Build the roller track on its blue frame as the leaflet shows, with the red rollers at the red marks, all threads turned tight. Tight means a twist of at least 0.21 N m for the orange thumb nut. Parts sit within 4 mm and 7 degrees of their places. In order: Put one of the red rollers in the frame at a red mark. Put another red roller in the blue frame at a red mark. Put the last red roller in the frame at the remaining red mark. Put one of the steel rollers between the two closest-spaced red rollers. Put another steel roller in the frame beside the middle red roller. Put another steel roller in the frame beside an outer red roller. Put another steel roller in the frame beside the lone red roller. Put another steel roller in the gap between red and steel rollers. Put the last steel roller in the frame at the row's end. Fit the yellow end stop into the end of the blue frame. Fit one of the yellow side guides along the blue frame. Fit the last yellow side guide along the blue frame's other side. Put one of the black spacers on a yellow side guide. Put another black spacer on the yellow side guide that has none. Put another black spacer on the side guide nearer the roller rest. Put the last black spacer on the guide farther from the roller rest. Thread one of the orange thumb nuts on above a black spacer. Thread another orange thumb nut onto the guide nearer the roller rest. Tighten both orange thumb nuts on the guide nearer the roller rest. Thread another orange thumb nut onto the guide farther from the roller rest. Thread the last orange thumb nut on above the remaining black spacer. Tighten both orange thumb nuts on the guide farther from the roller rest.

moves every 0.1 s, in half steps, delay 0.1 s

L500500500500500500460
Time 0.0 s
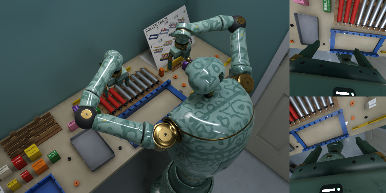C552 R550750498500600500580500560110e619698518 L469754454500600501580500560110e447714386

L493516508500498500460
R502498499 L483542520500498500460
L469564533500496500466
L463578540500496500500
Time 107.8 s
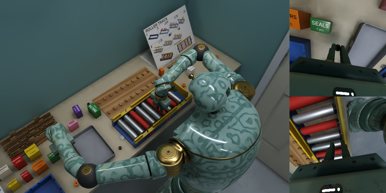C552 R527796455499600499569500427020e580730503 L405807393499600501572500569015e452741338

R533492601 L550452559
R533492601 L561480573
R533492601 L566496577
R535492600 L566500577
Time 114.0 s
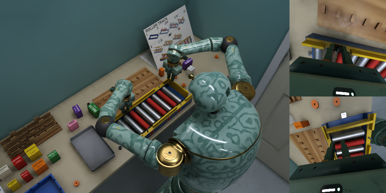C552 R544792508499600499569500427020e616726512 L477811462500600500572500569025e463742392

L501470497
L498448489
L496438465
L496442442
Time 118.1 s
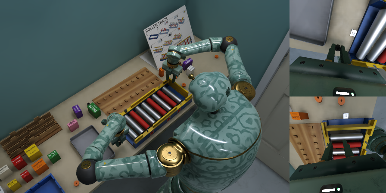C552 R544793507499600499583500444032e616725512 L472808409500600501572500569016e452740341

R501504490500464500500 L542432536
R499504491500464500500 L558464552
R498504489500466500500 L569486562
R500502488502466499500 L573496566
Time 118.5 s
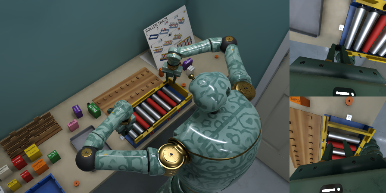C552 R544794504499600499595500469032e615725512 L482796418500600500573500569016e451732351

R501502490502464499500 L571500563
R501504490500464500500 L570504561
R500504488500466500500 L556514548
R498502489501466502500 L532530527
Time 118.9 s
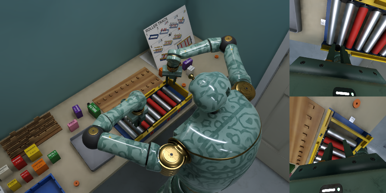C552 R544795502500600499600500496032e614724512 L498797432500600500573500569016e454730373

R498502489501464502500 L513530511
R500502488500464500500 L503514501503500501500
R500502488500466500500
R498504489500466500500
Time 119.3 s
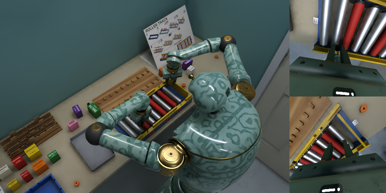C552 R544796500500600499597501523032e613724512 L500802434500600501573500569016e456734379

R498504489502464499500
R500502488502464499500
R500502488500466500500
R501502490500466500500
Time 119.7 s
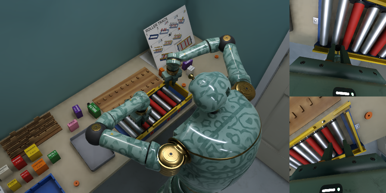C552 R543797497500600500587500549032e612723512 L500802434500600501573500569016e456734378

R499502491500468500500
R499502491500472500500
R500502493500482500500
R501500497500492500500
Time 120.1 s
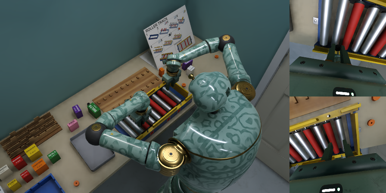C552 R543797496500600500574500567032e611722512 L500802434500600501573500569016e456734378

hold
hold
hold
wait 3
L526498485
